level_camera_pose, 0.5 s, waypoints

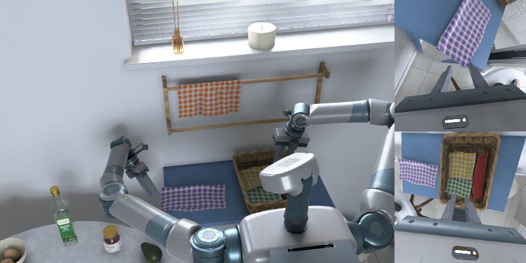R 280 1142 1354, -22 97 13, 97 21 10, 27. L -251 1314 1376, 47 85 -24, 54 -49 -68, 52. Base. Camera 1364, -3 58 81, 100 5 0
R570786588478597513597521510027 L437828594547585476554451432052 B500500500

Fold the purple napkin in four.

L432832591568570477559430460048
